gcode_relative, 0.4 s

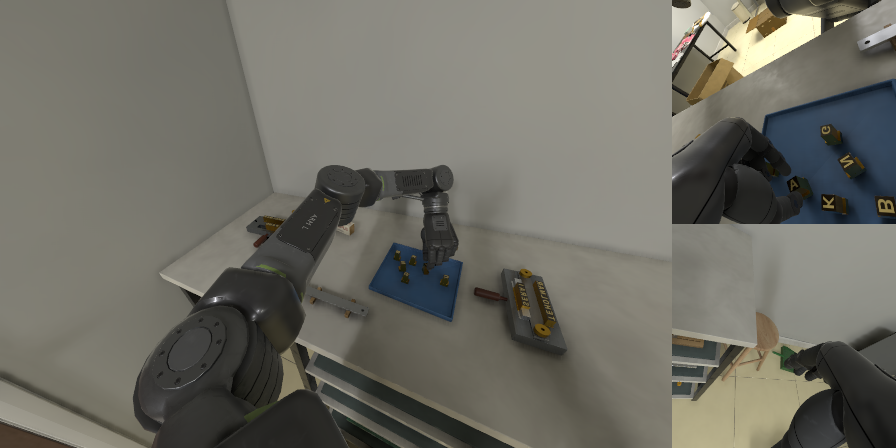R 321 -389 241, 0 0 -100, 100 0 0, 96, tips 15 -12 123, 21 106 124, 4 106 125, -13 107 122, -28 104 102. L 525 317 47, 0 0 -100, 60 80 0, 9, tips 15 -30 124, 15 -64 126, 6 -44 74, -10 -41 66, -22 -39 60. Base. Head 56 32. Camera 84 73 503, 43 70 -57, 82 -57 -7

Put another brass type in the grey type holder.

T2 G91 G1 X-0.1 Y0.4 Z-8.4 A0.0 B0.0 C0.0 S9.6
